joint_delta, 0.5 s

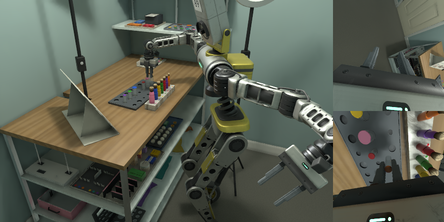R joints 92 88 -96 105 -91 86 -46, 364 -453 929, 1 0 -100, -89 45 -1, 16. L joints 85 129 -74 50 128 -88 -37, 63 757 1089, 71 4 -70, 45 -80 41, 50. Torso joints 405. Base. Camera 360 1239 1606, -6 -87 -49, -100 7 0

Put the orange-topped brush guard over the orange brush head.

R617698536648529656453484 L506501493502499503498500 T504 B500500500
